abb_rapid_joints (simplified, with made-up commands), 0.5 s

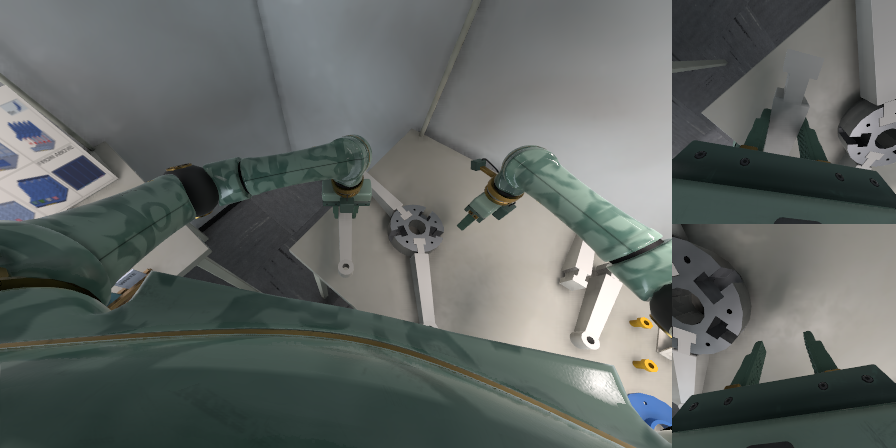R joints 49 45 -58 89 92 -104 23, 475 -295 74, -1 0 -100, 71 -70 0, 54. L joints 56 17 -73 94 92 -116 -61, 420 46 91, 0 -1 -100, 19 -98 1, 36. Torso joints 380. Base. Camera 115 12 617, 45 9 -89, 19 -98 0
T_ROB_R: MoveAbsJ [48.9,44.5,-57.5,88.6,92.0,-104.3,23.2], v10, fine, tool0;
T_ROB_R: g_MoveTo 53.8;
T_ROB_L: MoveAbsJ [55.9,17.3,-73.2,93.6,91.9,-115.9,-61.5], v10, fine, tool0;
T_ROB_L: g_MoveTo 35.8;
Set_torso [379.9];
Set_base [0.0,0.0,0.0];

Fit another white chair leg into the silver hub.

T_ROB_R: MoveAbsJ [48.8,44.4,-57.6,88.4,91.9,-104.2,23.2], v10, fine, tool0;
T_ROB_L: MoveAbsJ [56.0,3.5,-76.4,85.4,89.5,-116.8,-113.4], v200, fine, tool0;
T_ROB_L: g_MoveTo 25.9;
Set_torso [380.8];
Set_base [0.0,0.1,0.0];
